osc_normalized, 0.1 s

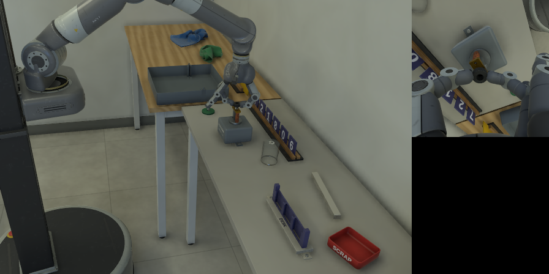R 691 -208 136, 0 0 -100, -74 67 0, 20, tips 0 -24 157, 30 102 174, 0 20 160, -30 95 177. Base. Camera -16 -1429 829, 37 78 -51, 91 -41 4

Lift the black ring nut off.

[-0.003, -0.013, 0.043, 0.000, 0.000, 0.000, 0.93, 0.000, 0.000, 0.000, 0.000, 0.000, 0.000, 0.000, 0.000, 0.000, 0.000, 0.000, 0.000, 0.000, 0.000, 0.000]
